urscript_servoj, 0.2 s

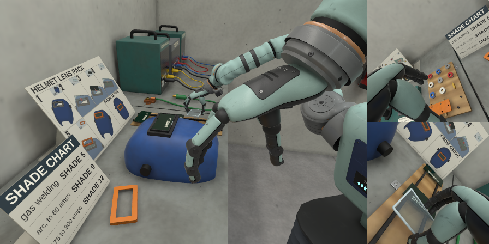R joints 65 134 -86 110 105 -25 31, 367 -616 69, 3 -1 -100, 90 -43 3, 49, tips 13 7 105, 18 68 106, 3 68 105. L joints 130 54 -67 98 131 -121 114, 496 53 337, 0 0 -100, -100 0 0, 81, tips 13 10 103, 18 -89 104, 3 -90 105. Torso joints 168. Base. Camera 598 237 497, -18 -86 -48, -98 19 3
servoj([1.1344, 2.3396, -1.5038, 1.9176, 1.8264, -0.4421, 0.5385]) # right
rq_move(101) # right
set_thumb([0.013, 0.007, 0.105]) # right
set_index([0.018, 0.068, 0.106]) # right
set_middle([0.003, 0.068, 0.105]) # right
servoj([2.2770, 0.9386, -1.1738, 1.7023, 2.2789, -2.1117, 1.9945]) # left
rq_move(0) # left
set_thumb([0.013, 0.010, 0.103]) # left
set_index([0.018, -0.089, 0.104]) # left
set_middle([0.003, -0.090, 0.105]) # left
set_torso([0.168])
set_base([0.000, 0.000, 0.0000])

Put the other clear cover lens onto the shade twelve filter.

servoj([1.1642, 2.3684, -1.3884, 1.9359, 1.9185, -0.5979, 0.5620]) # right
rq_move(109) # right
set_thumb([0.013, 0.008, 0.105]) # right
set_index([0.018, 0.066, 0.106]) # right
set_middle([0.003, 0.068, 0.106]) # right
servoj([2.2729, 0.9376, -1.1734, 1.7024, 2.2752, -2.1096, 1.9931]) # left
set_base([0.000, 0.000, -0.0001])
